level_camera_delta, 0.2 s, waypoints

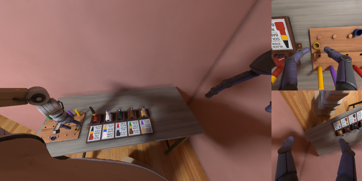R 297 205 162, 0 100 0, -94 0 34, 126, tips 0 -74 146, 0 74 147. L -409 598 250, 0 100 0, -99 0 -13, 41, tips 0 29 146, 0 -29 147. Base. Head 20 45. Camera 652, 0 71 70, 100 0 0

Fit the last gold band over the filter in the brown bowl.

R501500500500500499500i500500500 L497501499500500500501t500500500i500500500 B500500500
